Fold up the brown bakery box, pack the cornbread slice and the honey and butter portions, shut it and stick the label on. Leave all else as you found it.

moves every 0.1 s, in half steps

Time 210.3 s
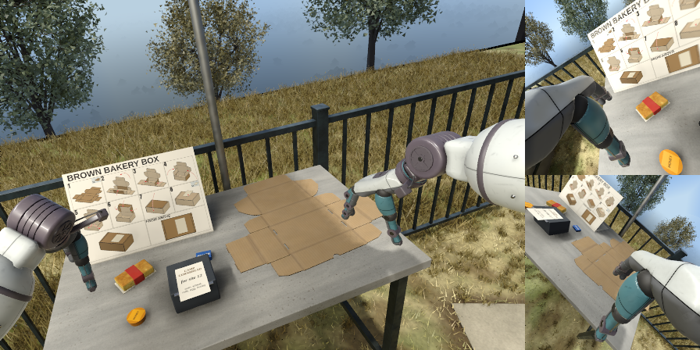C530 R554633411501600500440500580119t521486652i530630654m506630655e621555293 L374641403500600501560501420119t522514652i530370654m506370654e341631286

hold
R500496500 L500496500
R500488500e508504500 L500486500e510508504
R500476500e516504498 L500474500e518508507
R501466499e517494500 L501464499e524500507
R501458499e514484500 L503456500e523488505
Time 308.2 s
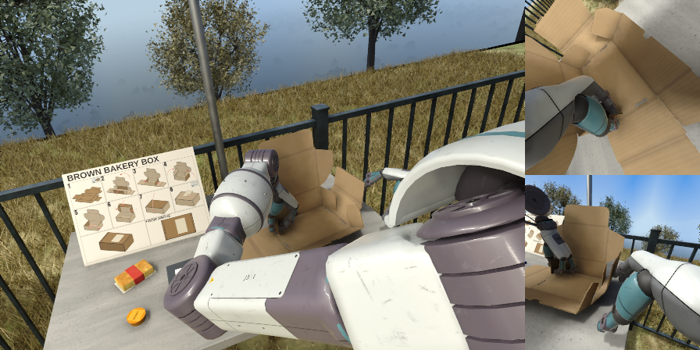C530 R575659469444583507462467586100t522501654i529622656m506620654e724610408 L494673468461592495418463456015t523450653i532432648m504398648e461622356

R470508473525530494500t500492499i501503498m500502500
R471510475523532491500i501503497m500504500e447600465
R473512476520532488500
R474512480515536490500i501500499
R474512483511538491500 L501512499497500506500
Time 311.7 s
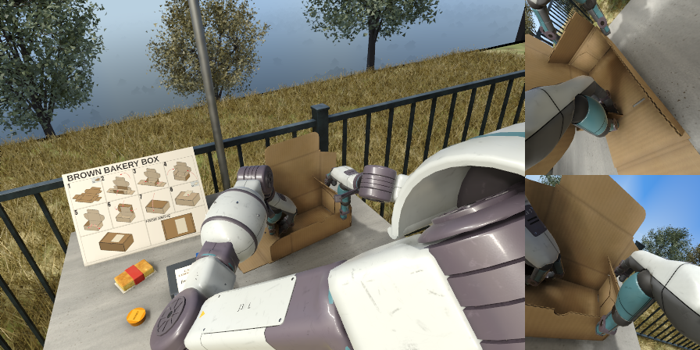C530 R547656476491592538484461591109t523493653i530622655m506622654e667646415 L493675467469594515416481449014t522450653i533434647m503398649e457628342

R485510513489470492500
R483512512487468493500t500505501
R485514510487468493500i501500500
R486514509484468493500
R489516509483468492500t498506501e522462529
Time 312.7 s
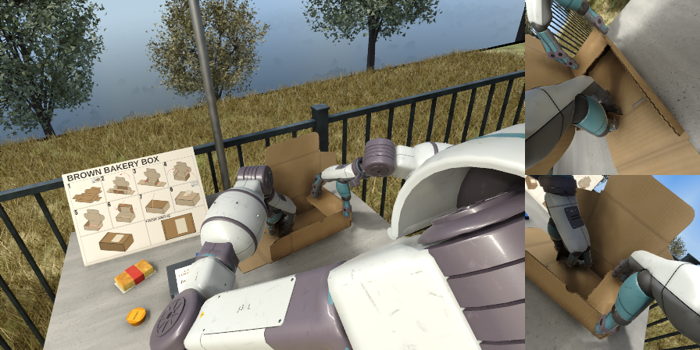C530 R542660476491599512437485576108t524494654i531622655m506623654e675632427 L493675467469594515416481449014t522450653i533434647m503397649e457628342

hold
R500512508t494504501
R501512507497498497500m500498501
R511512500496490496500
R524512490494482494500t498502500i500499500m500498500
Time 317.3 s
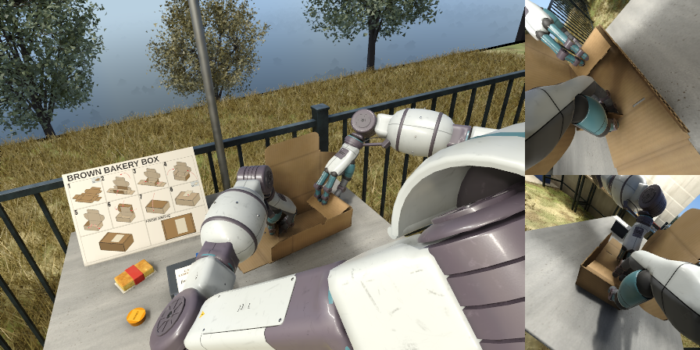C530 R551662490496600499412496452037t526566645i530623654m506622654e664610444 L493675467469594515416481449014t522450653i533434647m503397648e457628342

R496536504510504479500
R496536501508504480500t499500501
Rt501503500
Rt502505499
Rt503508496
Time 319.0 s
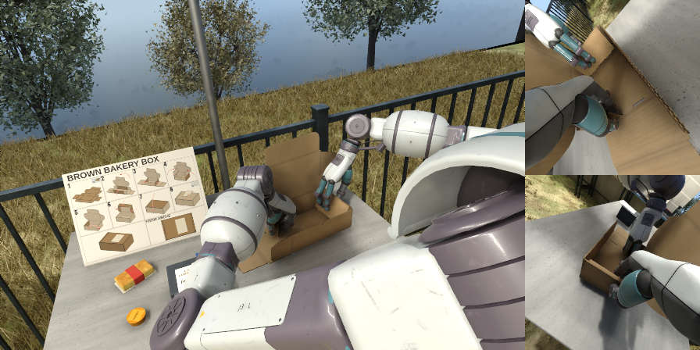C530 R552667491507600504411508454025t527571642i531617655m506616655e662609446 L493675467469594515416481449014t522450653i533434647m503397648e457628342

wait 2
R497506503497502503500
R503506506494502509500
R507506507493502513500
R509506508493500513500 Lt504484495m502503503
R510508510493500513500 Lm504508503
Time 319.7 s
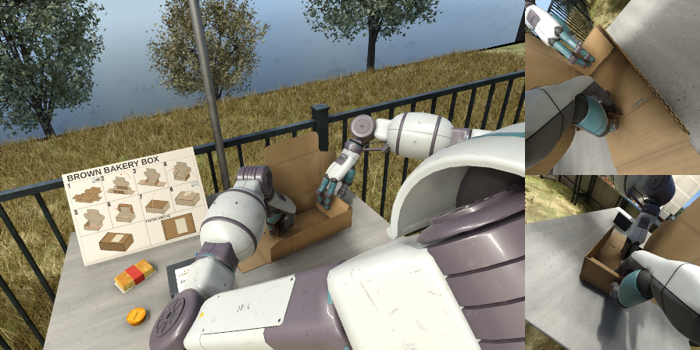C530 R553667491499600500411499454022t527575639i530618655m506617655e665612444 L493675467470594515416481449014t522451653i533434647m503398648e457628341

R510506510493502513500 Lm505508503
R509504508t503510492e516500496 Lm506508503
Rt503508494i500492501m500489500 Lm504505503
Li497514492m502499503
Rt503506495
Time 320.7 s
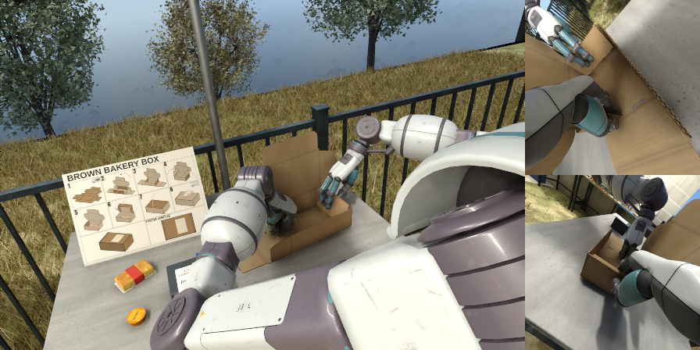C530 R554668491493600497411492455016t529583633i530619655m506618655e667613443 L494675467470594515416481449009t521452653i531435646m508410649e457628342

Rt504514486
Rm500482499
hold
hold
hold
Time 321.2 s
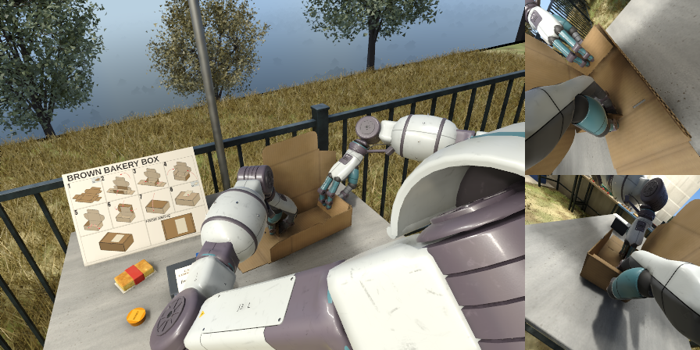C530 R554668491493600497411492454016t533582633i531618655m507617655e667613443 L494675467470594515416481450009t521452653i531435646m508410649e457628342

R501506504503502491500
R499510501505502486500
R497514500507502482500
R499518499507502482500
R503514506503504491500
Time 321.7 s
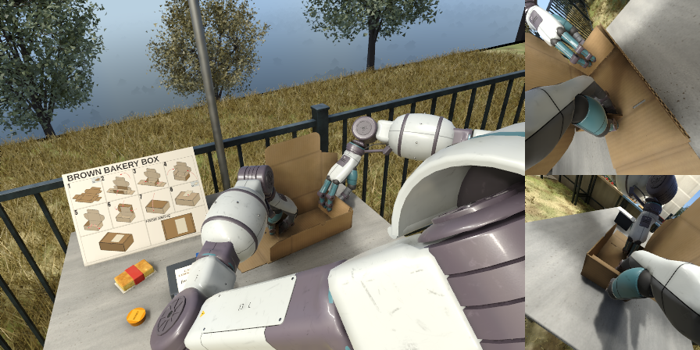C530 R554669490501600501411501454017t533580634i531618655m506617654e666611444 L494675466469594515416480450009t521451653i531435646m508409650e457627342

R510516510499504501500
R516518513496502507500
R517516514496502507500
R513514513
hold
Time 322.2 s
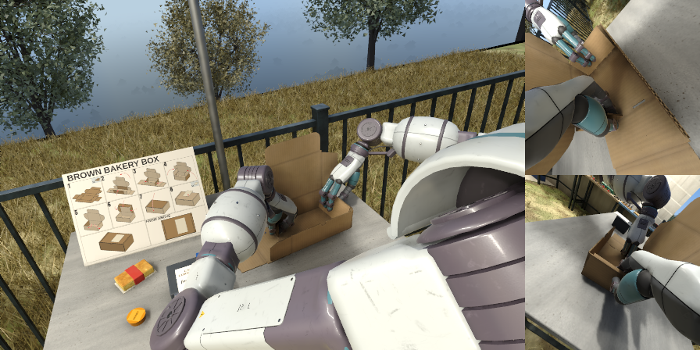C530 R555670491493600498411493455015t530584632i530620654m506619654e668613442 L494675466470594515416481449009t521451653i531435646m508409650e457628342

R509510511500502494500
hold
hold
R510506510t499512489
R510500510501502493500
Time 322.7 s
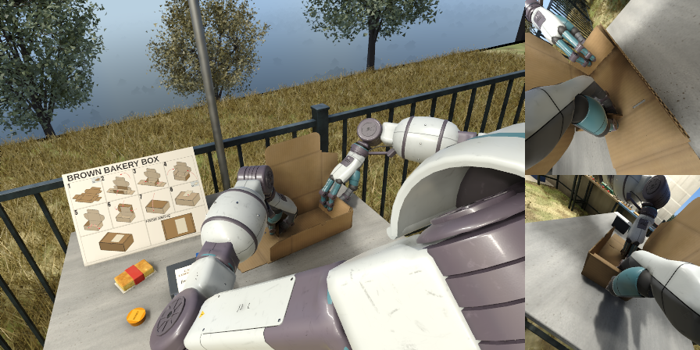C530 R555670491494600497411493455015t533585631i530620654m506619654e668613442 L494675466470594515416481450009t521451653i531435646m508409650e457628342

R511496508503502491500
R510492510
R513492510501502493500
R513492510
R511496511
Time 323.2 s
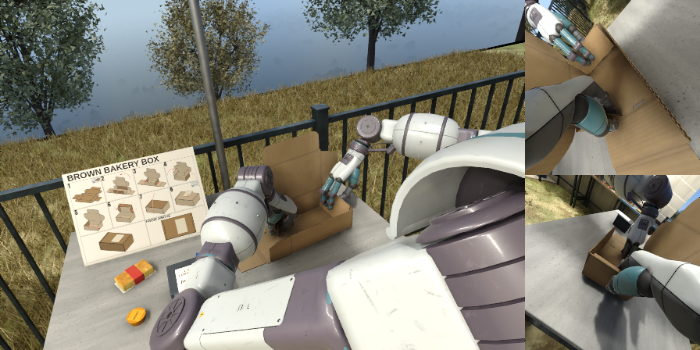C530 R556667490497600499411497455015t534586630i530621654m506620655e669612443 L494675467470594515416481450009t521451653i531435646m508409649e457628342

hold
R510500513500502497500
hold
Rt493490508i500499500m500499500
Rt492473516i500499500
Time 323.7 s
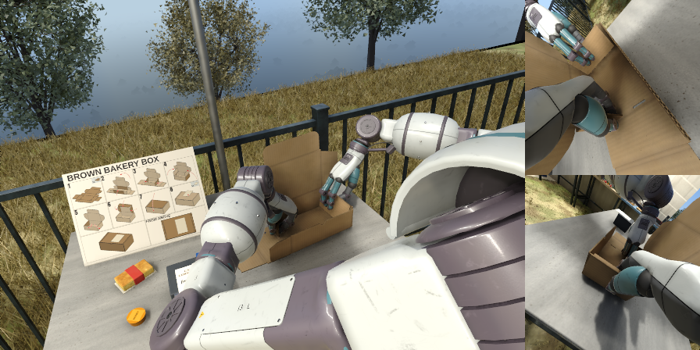C530 R556667491498600500411498455019t531583633i530622654m506621655e669611443 L494675467470594515416481450009t521451653i531435646m509409650e457628342

Rt501477516i500499500m500499500
Rt508490506 Lm494487501
Rt508496503 Lt506483495m494486502
Rt507503500 Lt507484495m494485502
Rt504505499 Lt508484495m494484502
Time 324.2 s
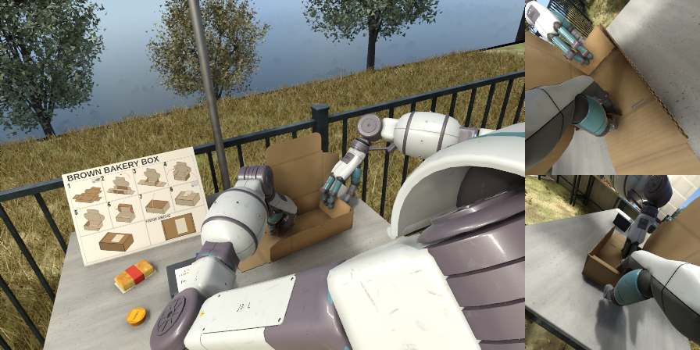C530 R557667491498600500410498456039t538565646i530624653m506624654e669611443 L494675466469594514416480450011t520450653i531434647m503404649e457627342

Rt503507497 Lt509485495m497484502
Lt510485495m500484502
Rt501502499
Rt502501499
hold
hold
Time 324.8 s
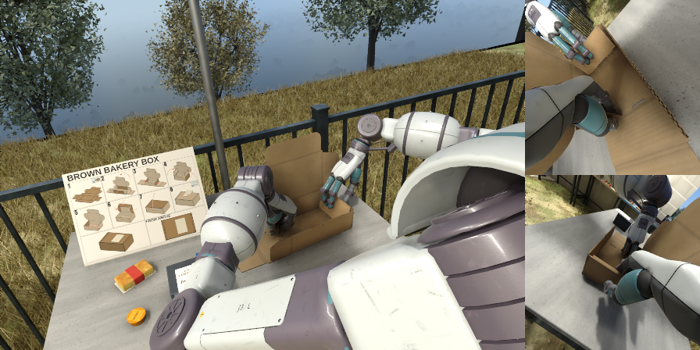C530 R557667491498600499410498456032t542572642i530624653m506624654e669611443 L494675466470594515416481449013t521450653i531434647m502399649e457628342

R496508504t501500500
R492510500500502497500m500495500
R486514497501502496500
R486516497501502496500
R484518496501502496500
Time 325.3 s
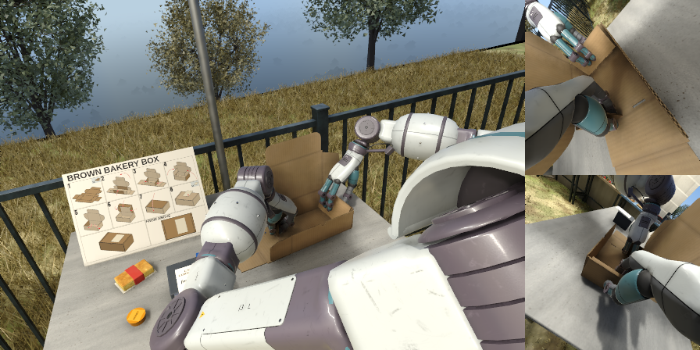C530 R555668489500600501410500457029t542572643i530621654m506621654e668611443 L494675466470594515416481449013t521450653i531434647m502399649e457628342

R486514497
R489510500500502497500
Rt499500500
Rt494503500
Rt491508498
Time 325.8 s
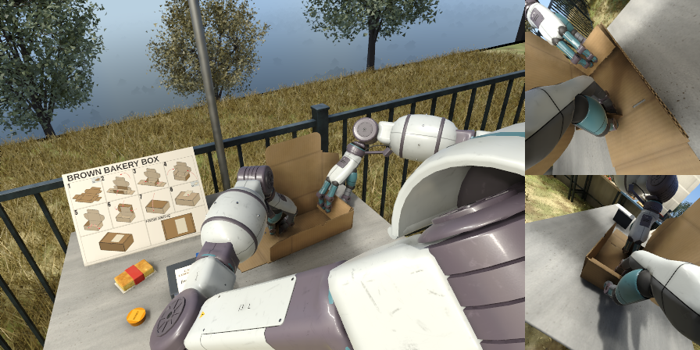C530 R554669489501600501409502458029t539571643i530621654m506620654e667612443 L494675466470594515416481449013t521450653i531434647m502399649e457628342

Rt486491505i500495500
R493510504t484471510i500492501
R487512502500500497500t488479508i500495501m500498500
R486516500t495499500i499488502m500494500
R486516500500500497500t501523490i499481501m500490500
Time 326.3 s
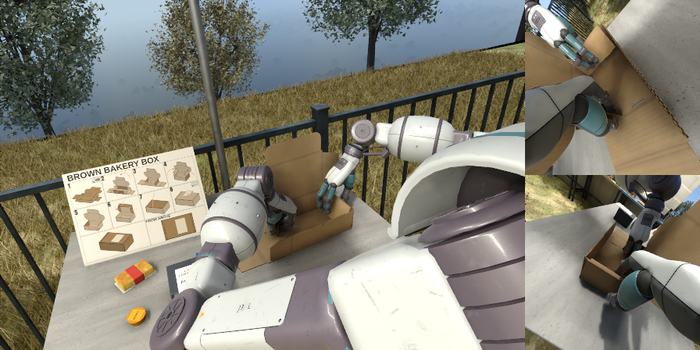C530 R552670488502600501409503458038t523556650i530612655m506616654e666612443 L494675466470594515416481449013t521450653i531434647m502399649e457628342

R487516502t503527487i499479501m500489500e493496504
R487514502500500497500t502519491i500483500m500492500
R484514499t501517492i500487498m500493499
R480516497500500497500i500488498
R477520497t502520491i500488498m500495499
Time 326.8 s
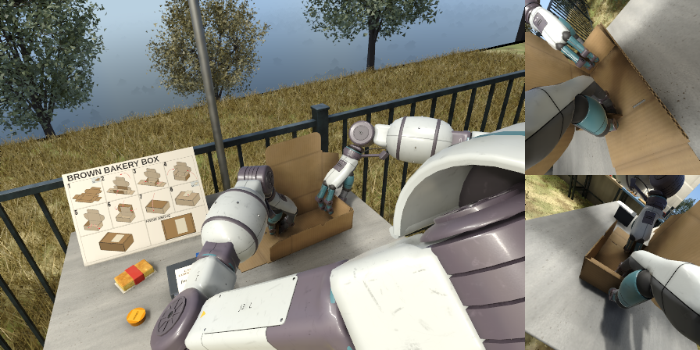C530 R552671488504600502409504458018t524564648i530600655m506604654e665611444 L494675466469594515416481449013t521450653i531435646m502399649e457628342

R476522496500500497500t502520492i500487499
R477524495
R479522496t502522489
hold
Rt502524488
hold
R482520499499498501500
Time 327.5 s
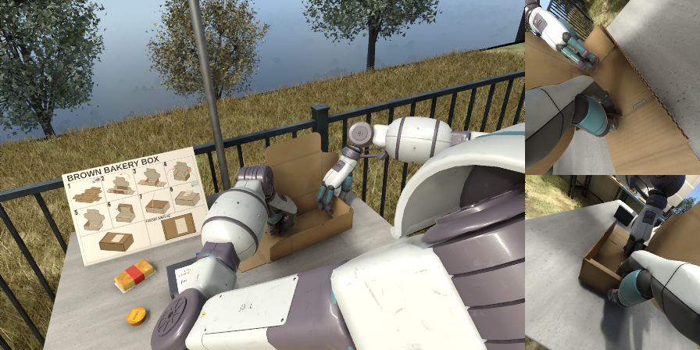C530 R551671487504600502409504458017t523561650i530596655m506601653e664612444 L494675466469594515416481449013t521450653i531435646m502399649e457628342

R486516500497498506500
R487514502494500509500
R489512503494500509500
R490508502496500510500
R490504502494500511500
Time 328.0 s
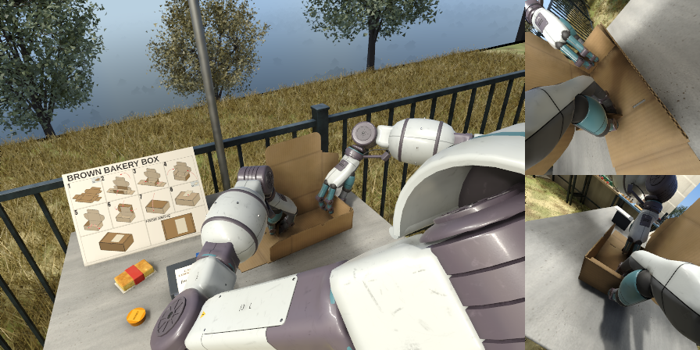C530 R551671488497600499409497458016t523563650i530597655m506601653e666614442 L494675466469594515416481449013t521450653i531435646m502399649e457628342

R492502503494500511500
R492500503494498509500
R490500502497500506500t502522489i500484497m500495500
R487500502497500503500t502523489m500494499
hold
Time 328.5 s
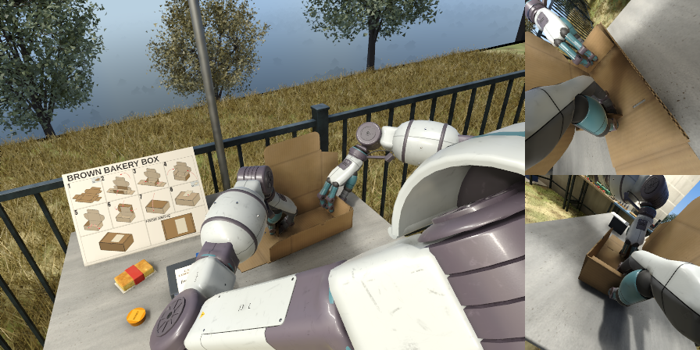C530 R552671488491600496410490458012t523565649i530596655m506598653e668615441 L494675466470594515416481449013t521450653i531435646m503399648e457628341

Rm500497500
hold
Ri499485497
R489504503
R492504503497500506500
R493504504496500510500
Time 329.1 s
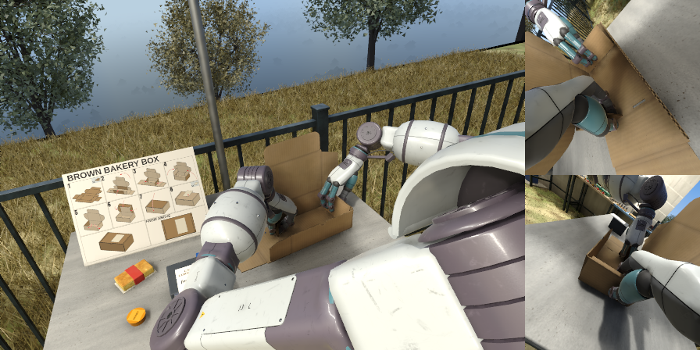C530 R552671488489599495410488458011t523566650i530596655m506597654e668615441 L494675466470594515416481449013t521450653i531435646m503399648e457628341

R496506504494500511500
R497504506494500511500
R499504507494500511500
R499504507494500511500i500484497m500497499
hold
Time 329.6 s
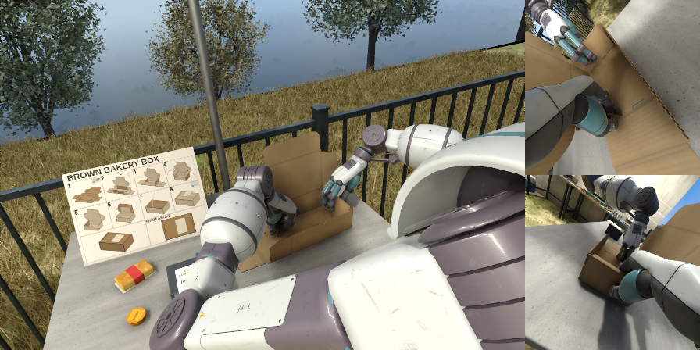C530 R553671488480598491411479459009t523569649i530597655m506599654e670619438 L494675466470594515416481449013t521450653i531434646m503399648e457628341

hold
Rt502518490m500496499
R494502506
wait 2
R490504504501500496500t502515492i500486498
R484506502504500490500t501511495i500490499m500498500
R480508497504500487500t501508497i500492499m500499500
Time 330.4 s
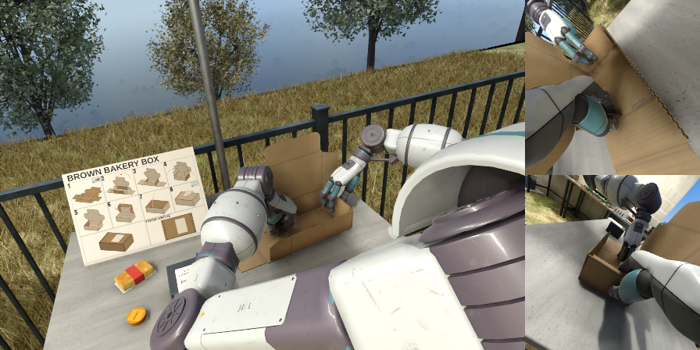C530 R552672488485599494410483459011t523567650i530597655m506598654e669618439 L494675466469594515416481449014t521450653i531435646m503398649e457628342

R477508497505498486500t500507497m500501500
R476512496505498486500t500508497i499494499m500502500
R474518495505500486500t500508496i499496499m500503500
R473522493504500484500t500509496i500497499e479488513
R472524492505500486500t500510496i500499500
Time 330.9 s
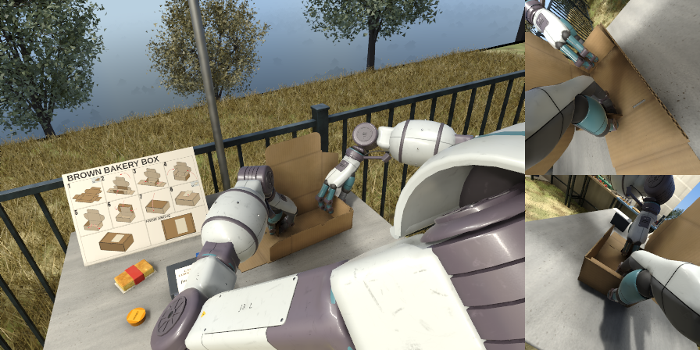C530 R550672487497600499409496458018t523559652i530594654m506601654e666614442 L494675466469594515416481449014t521450653i531435646m503398649e457628342

R474522495504498490500t500511495m500501500
hold
Rt501515494
R484516499499500499500
Rt501515495
hold
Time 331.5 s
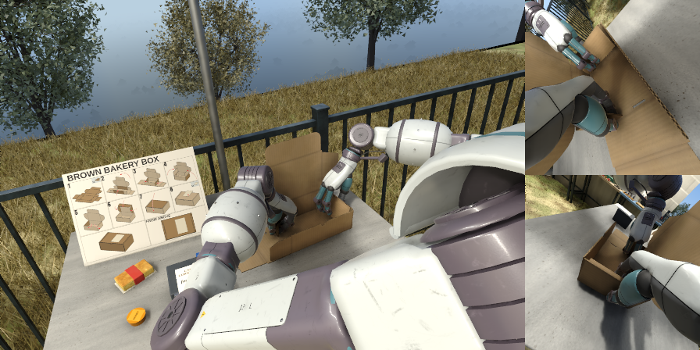C530 R549672487500600500409500458023t522555653i530595654m506602654e664613443 L494675466469594515416481449014t521450653i531435646m503398649e457628342

Rt501519493i500497500m500499500
Rt503530487i500490499m500496500
Rt503534484i500487498m500494499
Rt503534484
hold
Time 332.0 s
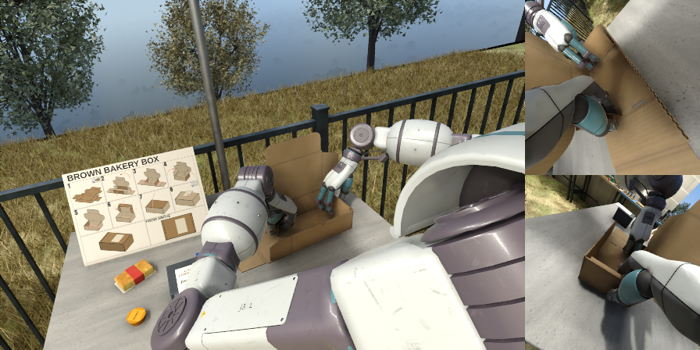C530 R550673487500600500409500458012t522560652i530588654m506596653e664613443 L494675466469594515416480449014t521450653i531435646m503398648e457628342

hold
hold
R484512499497500506500
R490512502496500510500
R496510504493500513500
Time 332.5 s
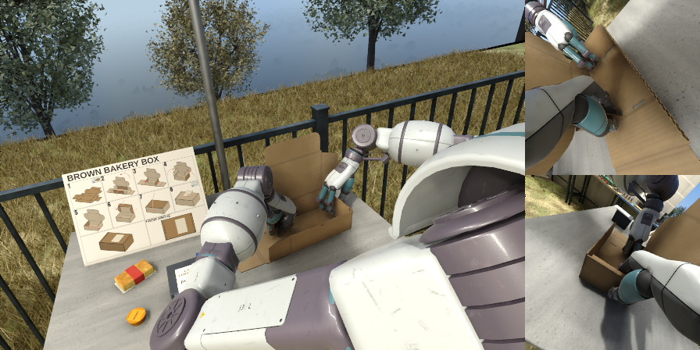C530 R551673487496600499409496458008t523564651i530588654m506596653e666614442 L493675466469594515416481449014t521451653i531435646m503398648e457628341

R497508506493498513500t503525486
R499506507493498513500t503524487
R500502506494500511500t503522488i500488497m500496500
R497502506496500507500t502520489
R496502504t502519490i500486497 Lt506483494m503503503
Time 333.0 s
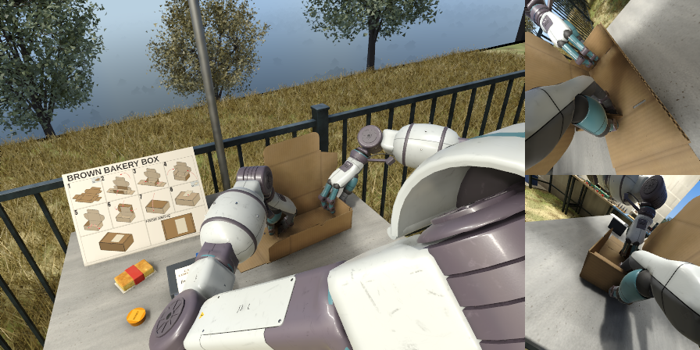C530 R552673488488599494410487458004t523568649i530591654m506593653e668617440 L493675466470594515416481449014t521451653i531435646m503398648e456628341

Ri499485497 Lm506506504
Lm506508503
Lt506482494i499513492m506508503
Li499513492m504505503
Lt507482494m502498503
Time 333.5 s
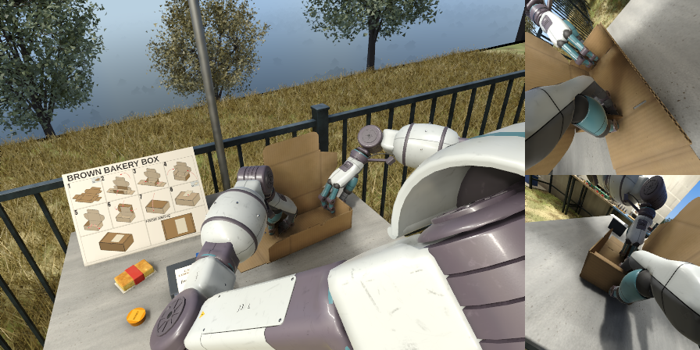C530 R552673488488599494410486458004t523568649i529591654m506593653e668617440 L494675467470594515416481450010t521453653i532437646m509409650e457628342

hold
R497506506
R496508507
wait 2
R494504506
hold
R494506506 L494546494
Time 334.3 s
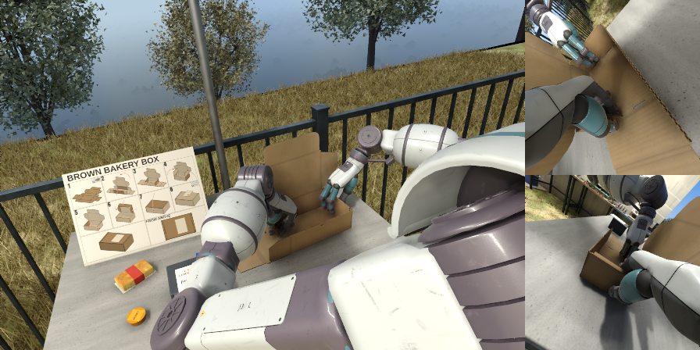C530 R552674488488599494410486458004t523568649i529591654m506593653e668617440 L494675467469594515416481450010t521453653i533437645m509409650e457628342

R494510506501500496500t502518491i500485497 L496538496
R493514504504500490500 L496528496
R493516504507500487500 L496516496
R493520501505502486500 L497510494
R494526500505502486500 L499510496t504482494m494487501
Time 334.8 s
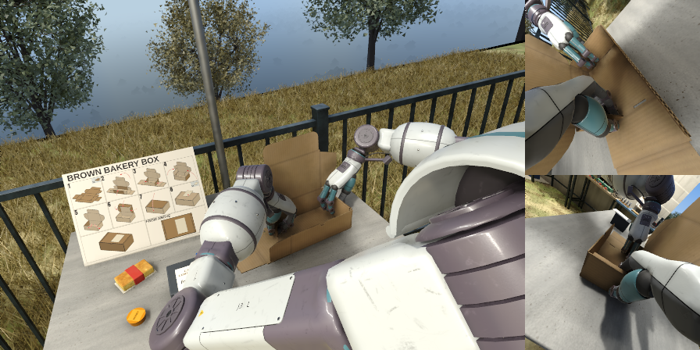C530 R551674488494600498410494458004t523568649i530591654m506593653e667615441 L493675466470594514416480450010t522453653i533437645m509407651e456627342

R496530499504500487500
R497530500503500491500t502521489i499488498 Lt503482494m494487500
Li497513492m494487500
Lm497489501
Lm500492502
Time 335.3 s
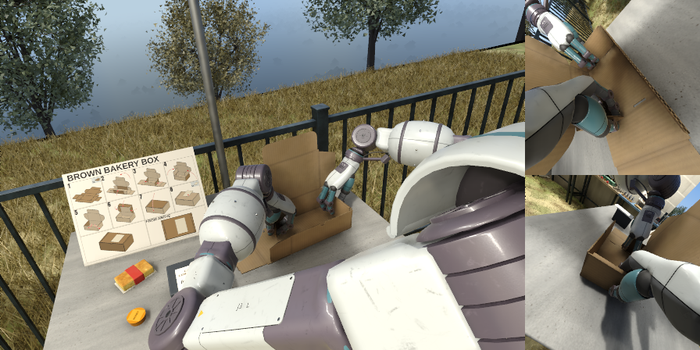C530 R551674489498600499409498458004t523569649i530592654m506594653e666614442 L493675466470594514416480450017t522454654i537439645m501394650e456627342

hold
Lt500511500i506488504m505508504
Lt505517501i503491502m506508504
Lt509517500i504485506m506508504
Lt504519500i503484505m506508503
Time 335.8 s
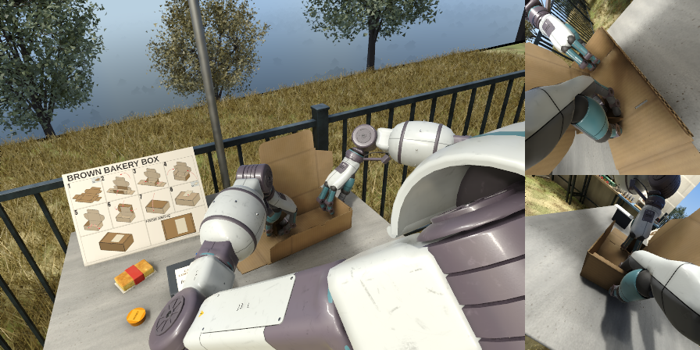C530 R551674489497600499409497458004t523569649i529593654m506594653e666615442 L494674466470594514416481450032t526467654i540429648m505402653e456627342

Lt497519499i502484504m505508503
Lt493514499i500486503m504508502
Lt495507499i500484503m500508502
Lt497501500i499483504m496509501
Li499483503m495506500
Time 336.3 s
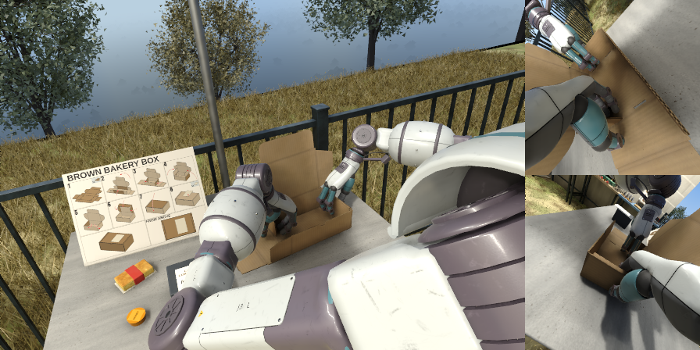C530 R551674488497600500409497458004t523569649i529592654m506594653e666615442 L494674465471595514415481450047t522485653i537421650m508414656e456627342

L496520504i499483503m495501499
Li501483503m498495499
Li505484503m500494499
Li509485503m502495500
L499508507
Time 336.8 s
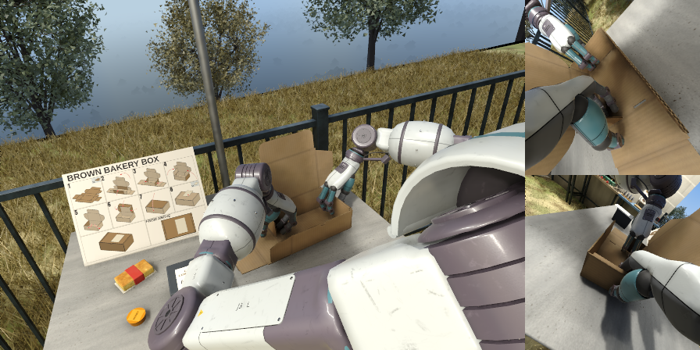C530 R551674489497600500409497458004t523569649i529592654m506594653e666615442 L493674466471595513415480451049t521484654i537418650m505412655e456627342

L501470504i510486503
L504428504i509485502m500499500
L504398507500498500500i500493501
L511400503501494496500i493503502
L531426494504482490500t500499500i492508502
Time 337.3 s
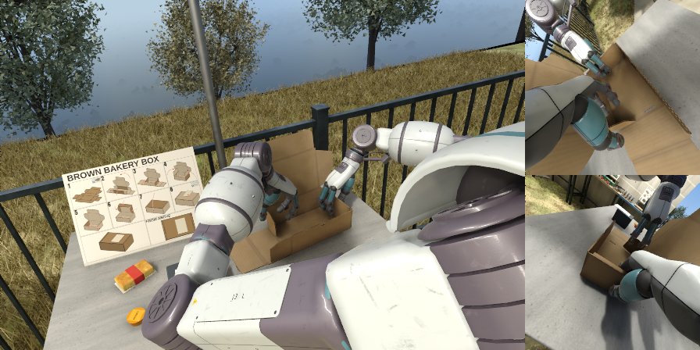C530 R551674489497600499409497458004t523570649i529593654m506594653e666615442 L495655466471595513416481449058t521484654i543402653m506410655e454621345

L548452488505474486500i492508501
L556480485507468484500i493504500
L558494487508468483500i494501500
L558504484510468482500i495501500
L558504484510468482500i496501500
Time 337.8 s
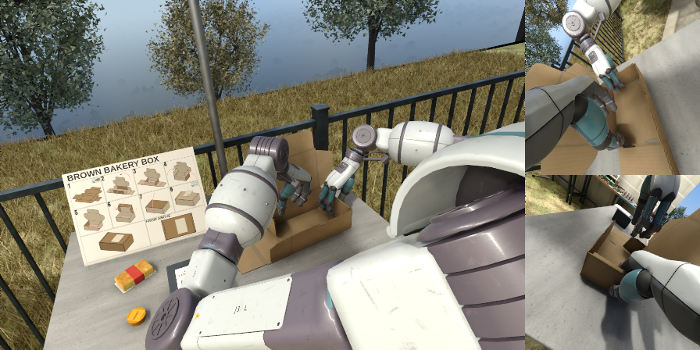C530 R551674489497600499409497458004t523570649i529593654m506594653e666615442 L510648462481597514431496428053t521483654i532410655m506410655e456627340

L558504484510466482500
L559504485510466482500i499500500
L561506487511468483500
L564508489510468484500
L571512496508468483500
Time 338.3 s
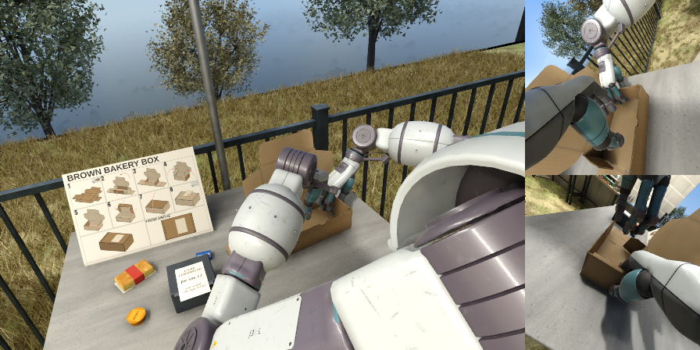C530 R551674489497600499409497458004t523569649i529593654m506594653e666615442 L526648458491598518455513411053t521483654i530410655m506410655e464639334

L579520508508468483500
L589528520510468484500
L596534527510470484500
L599536530510470484500
L587532529510474487500
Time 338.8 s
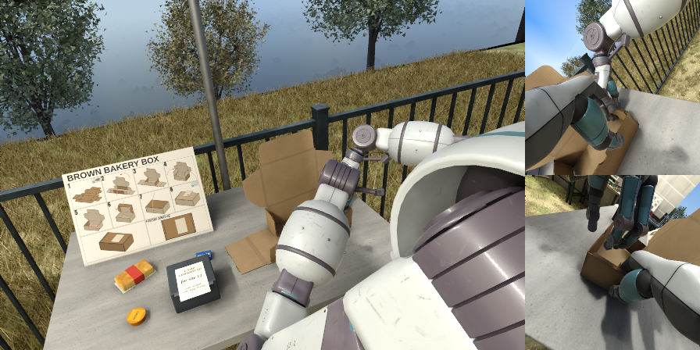C530 R551674489497600499409497458004t523570649i529593654m506594653e666615442 L546652461500597524481524405053t521483654i530410655m506410655e487656336

L553522518506484494500
L517512508
hold
hold
hold
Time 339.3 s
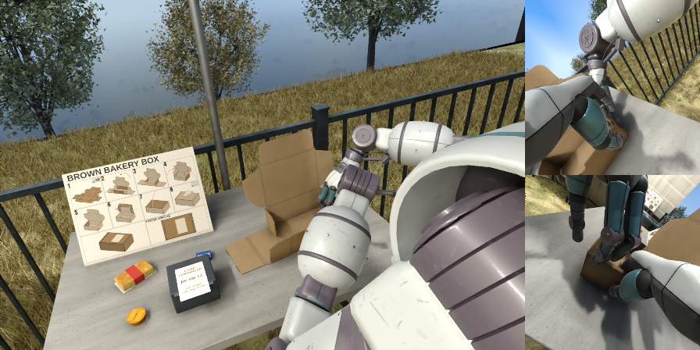C530 R551674489497600499409497458004t523570649i529593654m506595653e666615442 L556656464502596528492528404053t521483654i530410655m506410655e495660337

hold
L500502503
L499500501
hold
hold
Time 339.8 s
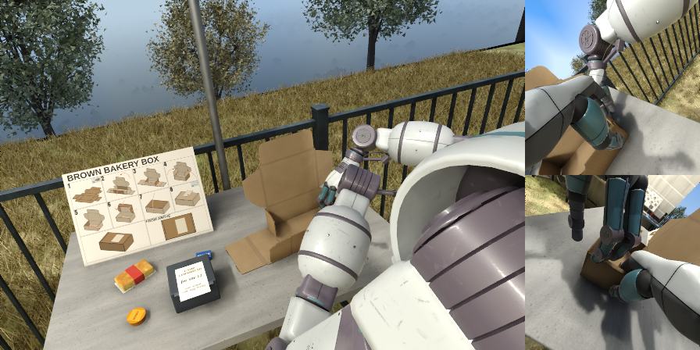C530 R551674489497600499409497458004t523570649i529593654m506595653e666615442 L556655464501596528491528404053t521483654i530410655m506410655e495660337

L497504503
L494508500500498497500
L491512497500496497500e497504489
L491520497499496499500e496504487
L497526500499498499500
L499534501
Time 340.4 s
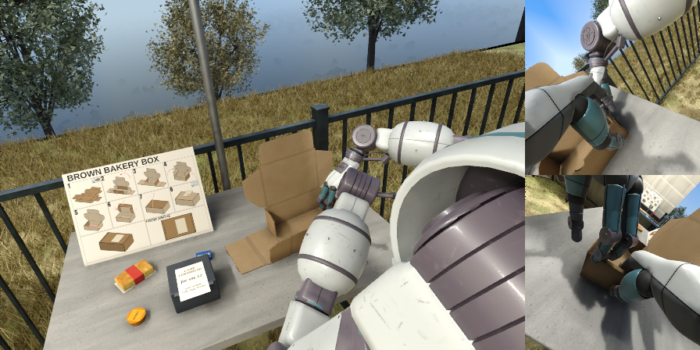C530 R551674489497600499409497458004t523570649i529593654m506595653e666615442 L555657463502596528494528404053t521483654i530410655m506409654e495660335

L499540501m500501501
L497540503m501503502
Lm501506503
Lm502509502
hold
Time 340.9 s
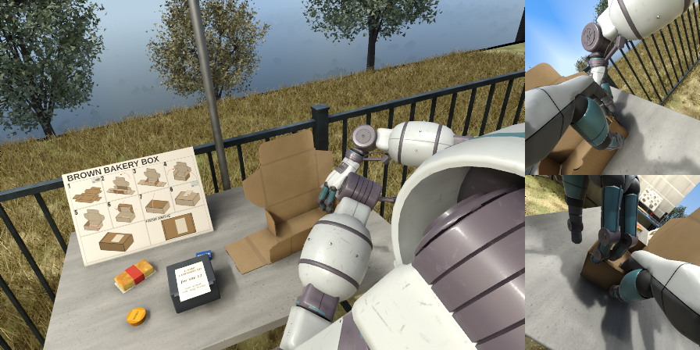C530 R551674488497600500409498458004t522570649i529593654m505595653e666615442 L555657463501595532494532405053t521483654i530410655m506409653e495661333

Lm501509502
Lt500489500m500509502
Lt498482501m499509502
Lt498481500m499508502
Lt500481499m499508502
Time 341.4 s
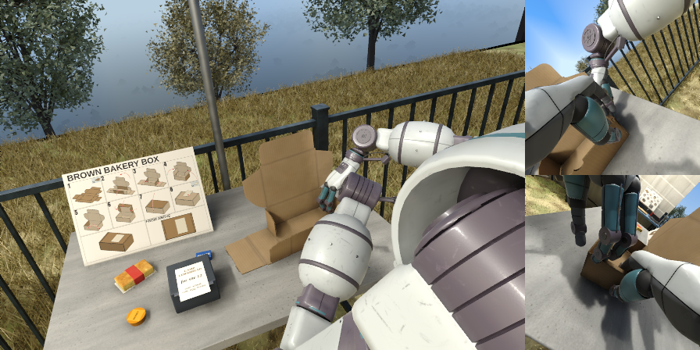C530 R551674488497600500409498458004t522570648i529593654m505595653e666615442 L555657463501595532494532406038t520468654i530410655m505410654e495661333

Lt503479497m499507502
Lm500506501
Lm501506501
Lt500496500m502505500
Lt500497500m503505500
